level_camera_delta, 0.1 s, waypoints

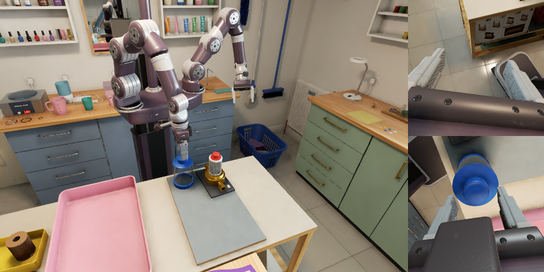R -84 588 794, 4 100 -3, 32 -4 -95, 66. L 235 545 1237, 5 77 -64, -99 10 4, 94. Base. Camera 1654, 1 54 84, 100 -1 0

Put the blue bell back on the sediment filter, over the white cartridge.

R501520499503482505500 L499500500500500500500 B500500500
